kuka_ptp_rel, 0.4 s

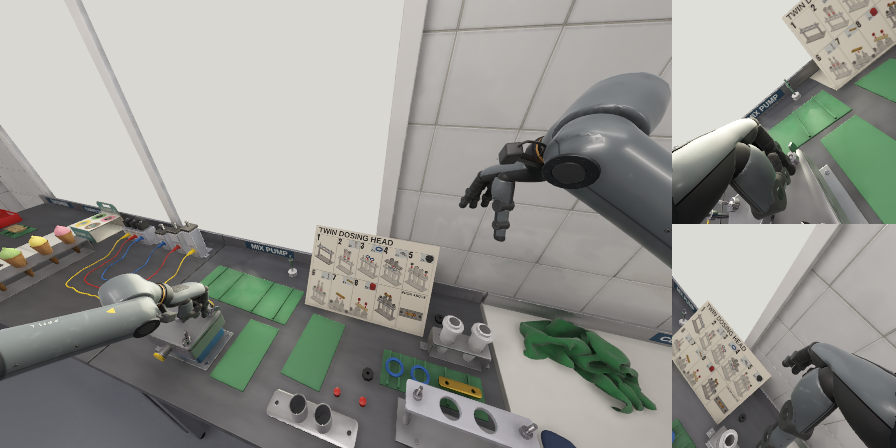R joints 43 76 -9 125 74 -97 48, 529 -276 482, 0 0 -100, 100 0 0, 96, tips 17 -13 122, 29 106 123, 6 107 125, -18 107 121. L joints 23 95 -54 112 65 -23 26, 527 407 140, 0 0 -100, -96 27 0, 0, tips 24 -44 81, 23 -47 124, 6 -44 75, -13 -40 67. Torso joints 760. Base. Camera 138 2 715, 84 3 -55, 4 -100 0

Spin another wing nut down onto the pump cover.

R: PTP_REL {A1 -1.47, A2 0.19, A3 0.66, A4 0.47, A5 -0.28, A6 0.67, A7 -0.09}
L: PTP_REL {A1 4.78, A2 -6.26, A3 -1.45, A4 -4.64, A5 -0.71, A6 -3.99, A7 -0.78}
SET_torso({t1 4.8})
SET_base({forward -0.2, left 0.0, turn_left 0.12})
